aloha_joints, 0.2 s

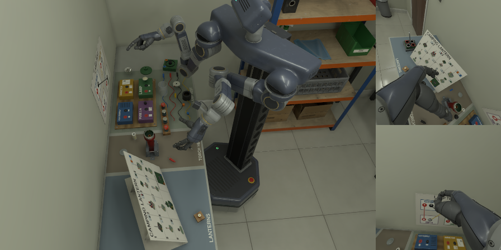R joints 91 35 -14 135 58 -101 31, 325 -440 441, 63 13 -76, 58 -73 36, 0, tips 36 81 95, 30 114 120, 5 39 75, -10 36 72, -24 37 74. L joints -76 76 70 123 -50 -93 33, 459 30 393, 27 -76 -59, -69 -58 44, 96, tips 15 12 123, 24 -105 124, 6 -106 125, -10 -41 66, -21 -39 60. Torso joints 691. Base. Camera 871 578 1379, -38 -45 -81, -77 64 0
[-1.335, 1.327, 1.225, 2.144, -0.875, -1.617, 0.572, 1.00, 0.015, 0.012, 0.123, 0.024, -0.105, 0.124, 0.006, -0.106, 0.125, -0.010, -0.041, 0.066, -0.021, -0.039, 0.060, 1.594, 0.615, -0.242, 2.363, 1.011, -1.763, 0.541, 0.00, 0.036, 0.081, 0.095, 0.030, 0.114, 0.120, 0.005, 0.039, 0.075, -0.010, 0.036, 0.072, -0.024, 0.037, 0.074, 0.691, 0.000, 0.000, 0.000]

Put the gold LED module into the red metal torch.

[-1.335, 1.327, 1.225, 2.144, -0.875, -1.617, 0.572, 1.00, 0.015, 0.012, 0.123, 0.024, -0.105, 0.124, 0.006, -0.106, 0.125, -0.010, -0.041, 0.066, -0.021, -0.040, 0.060, 1.594, 0.615, -0.242, 2.363, 1.011, -1.762, 0.540, 0.00, 0.033, 0.079, 0.094, 0.028, 0.110, 0.122, 0.005, 0.039, 0.068, -0.010, 0.038, 0.059, -0.021, 0.037, 0.056, 0.691, 0.000, 0.000, 0.000]
